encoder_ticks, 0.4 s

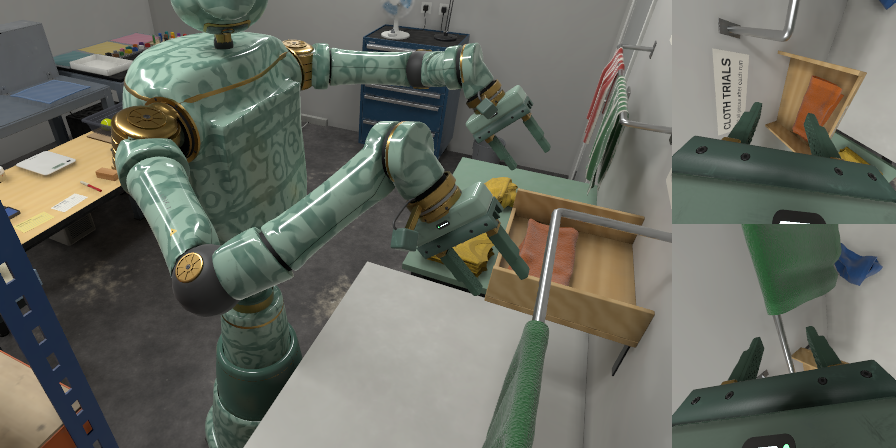R joints 73 37 -49 97 79 -107 -14, 607 -235 1420, 71 1 -70, -70 -1 -71, 60. L joints 87 32 -70 97 82 -104 2, 594 148 1422, 71 1 -70, -70 0 -71, 60. Torso joints 603. Base. Camera 618 -744 1831, -35 73 -58, 90 44 1
2877,2467,1491,3146,2942,826,1886,60,3037,2413,1252,3157,2977,860,2072,60,603,0,0,2048

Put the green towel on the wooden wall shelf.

2880,2463,1488,3146,2941,821,1892,60,3035,2419,1254,3160,2977,863,2068,60,603,7,-45,2047
